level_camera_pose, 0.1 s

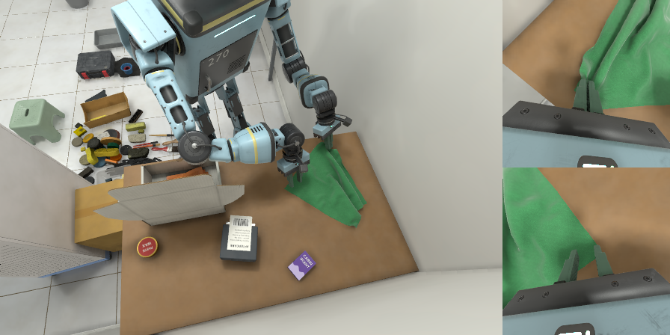R 205 847 345, 22 89 -39, -85 -2 -52, 29. L 365 861 517, 33 87 -37, -76 1 -65, 2. Base. Camera 901, 4 90 43, 100 -4 0
R551712336522589461415498448029 L591715379533587463424501435002 B500500500

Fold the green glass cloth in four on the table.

R552716336 L591715379533587463424501435004
